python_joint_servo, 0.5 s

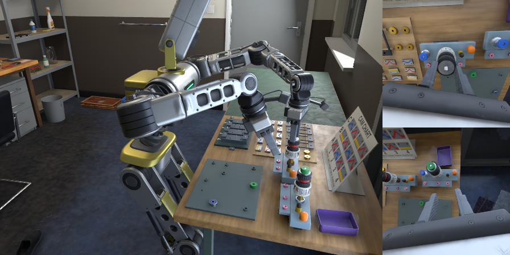R joints 130 67 -113 120 -86 72 38, 447 -252 279, 45 12 -88, 26 -97 0, 38. L joints 108 12 -112 73 -68 79 42, 509 42 178, 0 0 -100, -23 -97 0, 36. Torso joints 356. Base. Camera 472 -1044 703, -29 86 -43, 95 32 -2
right.servo_j([2.275, 1.161, -1.977, 2.090, -1.508, 1.262, 0.657])
right.gripper.move(0.038)
left.servo_j([1.883, 0.209, -1.949, 1.273, -1.181, 1.378, 0.732])
left.gripper.move(0.036)
torso.move(0.356)
base.move(0.000, 0.000, 0.000)

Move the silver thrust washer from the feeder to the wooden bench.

right.servo_j([2.276, 1.162, -1.977, 2.091, -1.508, 1.263, 0.658])
left.servo_j([1.895, 0.210, -1.942, 1.273, -1.174, 1.391, 0.732])
left.gripper.move(0.023)
